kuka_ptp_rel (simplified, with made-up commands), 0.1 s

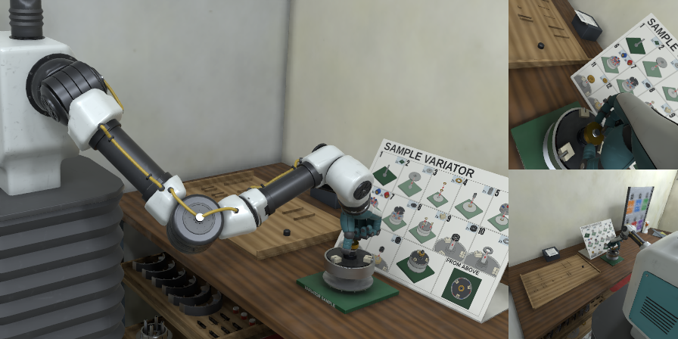R joints 26 42 85 61 -78 -33, 524 -437 100, 2 0 -100, 86 51 2, 21, tips 17 22 106, 17 71 108, 6 43 74, -10 40 66, -22 39 59. Torso joints 398. Base. Camera -521 -1460 761, 57 76 -32, 81 -59 4

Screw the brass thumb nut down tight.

PTP_REL {A1 3.85, A2 -1.12, A3 -5.13, A4 0.93, A5 -4.58, A6 -8.36}
GRIP(15.2)
SET_thumb({thumb_x 0.2, thumb_y 1.7, thumb_z 0.0})
SET_index({index_x -0.6, index_y -2.7, index_z 0.0})
